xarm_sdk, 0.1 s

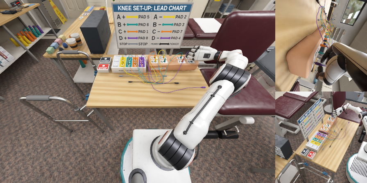R 787 -311 109, 91 16 -38, -15 99 5, 6, tips 24 47 155, 25 86 157, 9 63 102, -14 58 90, -31 56 81. Base. Head 0 54. Camera 15 154 625, 58 0 -81, 0 -100 0
arm.set_servo_cartesian([787.3, -311.0, 109.1, 172.4, 67.4, -178.4])
arm.set_gripper_position(36)
arm.move_thumb(24.5, 47.4, 154.9)
arm.move_index(24.9, 86.4, 157.2)
arm.move_middle(9.0, 62.7, 101.7)
arm.move_ring(-14.3, 58.2, 90.3)
arm.move_little(-30.5, 56.1, 81.3)
base.move(0.0, 0.0, 0.0)
head.move(0.1, 54.5)

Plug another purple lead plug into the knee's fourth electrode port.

arm.set_servo_cartesian([787.1, -310.7, 117.7, 172.4, 67.2, -178.2])
arm.move_thumb(24.5, 47.6, 154.9)
arm.move_index(24.7, 85.8, 157.0)
arm.move_middle(8.8, 62.6, 103.8)
arm.move_ring(-14.3, 58.2, 93.3)
arm.move_little(-30.5, 56.1, 84.3)
